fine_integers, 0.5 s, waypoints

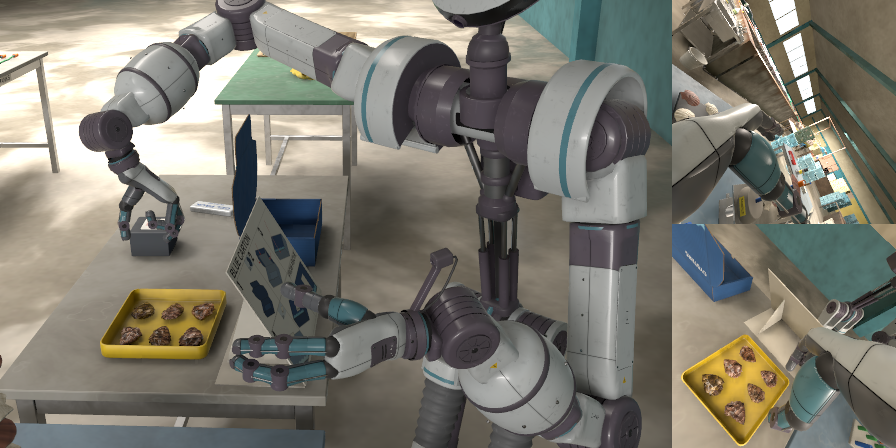R 351 -625 266, 21 -11 -97, -81 53 -24, 45, tips 21 12 152, 22 99 147, 8 55 93. L 633 90 452, 41 -91 11, -91 -40 8, 119, tips 21 13 152, 30 -130 154, 6 -130 154. Base. Camera 1191 737 942, -67 -64 -39, -69 73 -1
35122,-62544,26591,-14266,26324,-3024,4453,2145,1181,15231,2195,9889,14658,823,5460,9289,63270,9018,45211,14378,-8454,15173,11900,2139,1349,15195,2992,-12956,15361,577,-13007,15449,0,0,0

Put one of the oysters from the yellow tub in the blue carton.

36297,-62650,13213,-17495,25744,-893,3996,2198,1691,14511,2171,9901,14617,806,5388,9299,63327,9036,45181,14372,-8451,15173,11900,2134,1348,15195,2992,-12955,15362,577,-13005,15450,-14,-14,-1
